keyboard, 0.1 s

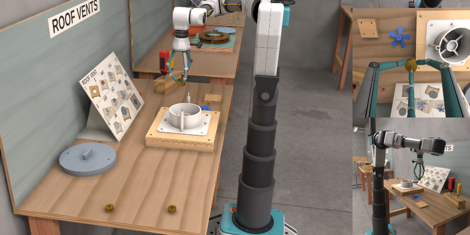R 24 667 1783, 0 100 0, -66 0 -75, 31, tips 0 -23 198, 19 11 198, -18 11 198. Base. Camera 850, 0 43 90, 100 0 0

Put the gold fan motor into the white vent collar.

> d2 r6 s25 q4 x15
